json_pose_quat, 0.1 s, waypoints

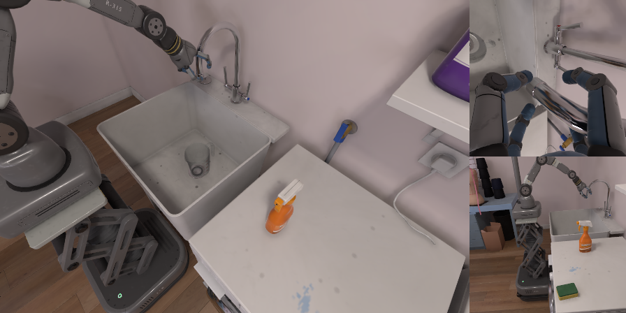R 557 -3 546, 61 -1 -79, 56 -70 44, 53, tips 0 -34 123, 33 0 123, 0 33 123, -34 0 123. Camera 141 -583 968, 44 42 -79, 71 -70 3
{"arm": {"position": [0.557, -0.003, 0.546], "rotation": [0.128, 0.874, 0.362, 0.297], "gripper": 0.053, "thumb": [0.000, -0.034, 0.123], "index": [0.033, 0.000, 0.123], "middle": [0.000, 0.033, 0.123], "ring": [-0.034, 0.000, 0.123]}}

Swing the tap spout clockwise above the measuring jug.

{"arm": {"position": [0.553, -0.003, 0.547], "rotation": [0.127, 0.874, 0.361, 0.299], "gripper": 0.076, "thumb": [0.000, -0.051, 0.123], "index": [0.051, 0.000, 0.123], "middle": [0.000, 0.050, 0.123], "ring": [-0.051, 0.000, 0.123]}}
